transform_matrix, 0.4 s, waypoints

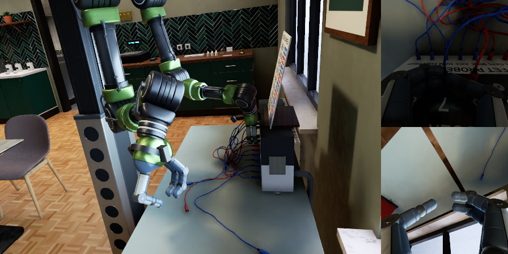R 316 -540 319, 14 -6 -99, 47 88 2, 25, tips 0 -22 129, 12 20 131, -12 20 130. L 495 102 153, 9 -5 -99, 11 99 -4, 4, tips 0 10 126, 12 -10 129, -12 -11 130. Base. Camera 511 -1012 679, -23 90 -36, 97 21 -11
right matrix: -0.872 0.468 0.141 0.316 0.465 0.884 -0.056 -0.540 -0.151 0.017 -0.988 0.319; gripper: 0.025; thumb: 0.000 -0.022 0.129; index: 0.012 0.020 0.131; middle: -0.012 0.020 0.130
left matrix: -0.990 0.111 0.090 0.495 0.107 0.993 -0.047 0.102 -0.095 -0.037 -0.995 0.153; gripper: 0.004; thumb: 0.000 0.010 0.126; index: 0.012 -0.010 0.129; middle: -0.012 -0.011 0.130
base: 0.000 0.000 0.000

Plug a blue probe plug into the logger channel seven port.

right matrix: -0.872 0.468 0.141 0.316 0.465 0.884 -0.056 -0.540 -0.151 0.016 -0.988 0.319; thumb: 0.000 -0.022 0.130
left matrix: -0.990 0.112 0.088 0.495 0.109 0.993 -0.047 0.103 -0.093 -0.037 -0.995 0.151; gripper: 0.026; thumb: 0.000 0.022 0.130; index: 0.012 -0.021 0.130; middle: -0.012 -0.021 0.130
